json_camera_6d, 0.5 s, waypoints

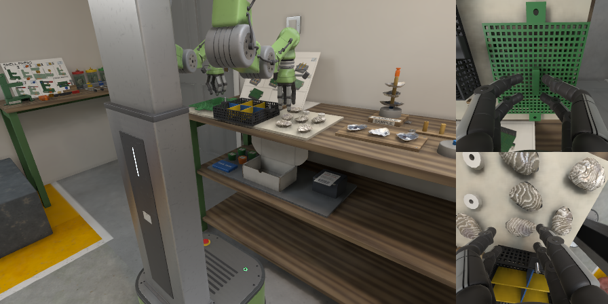R 243 -199 1162, 5 92 39, -43 37 -82, 66, tips 18 -67 147, 18 15 157, -18 9 156, -18 -64 147. L -61 -321 1475, 6 92 39, -70 -25 67, 30, tips 18 23 146, 18 -23 146, -18 -23 146, -18 23 147. Base. Camera 1180, -6 -92 -40
{"right": {"position": [0.243, -0.199, 1.162], "rotation": [0.900, 0.125, -0.418, -0.433, 0.370, -0.822], "gripper": 0.066, "thumb": [0.018, -0.067, 0.147], "index": [0.018, 0.015, 0.157], "middle": [-0.018, 0.009, 0.156], "ring": [-0.018, -0.064, 0.147]}, "left": {"position": [-0.061, -0.321, 1.475], "rotation": [-0.715, 0.314, -0.624, -0.696, -0.246, 0.674], "gripper": 0.030, "thumb": [0.018, 0.023, 0.146], "index": [0.018, -0.023, 0.146], "middle": [-0.018, -0.023, 0.146], "ring": [-0.018, 0.023, 0.147]}, "base": [0.000, 0.000, 0.000]}

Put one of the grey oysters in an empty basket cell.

{"right": {"position": [0.248, -0.156, 1.185], "rotation": [0.880, 0.144, -0.453, -0.474, 0.314, -0.823], "gripper": 0.069, "thumb": [0.018, -0.070, 0.147], "index": [0.018, 0.015, 0.157], "middle": [-0.018, 0.009, 0.156], "ring": [-0.018, -0.063, 0.147]}, "left": {"position": [-0.060, -0.321, 1.475], "rotation": [-0.715, 0.314, -0.624, -0.696, -0.246, 0.674], "gripper": 0.030, "thumb": [0.018, 0.023, 0.146], "index": [0.018, -0.023, 0.146], "middle": [-0.018, -0.023, 0.146], "ring": [-0.018, 0.023, 0.147]}, "base": [0.000, 0.000, 0.000]}
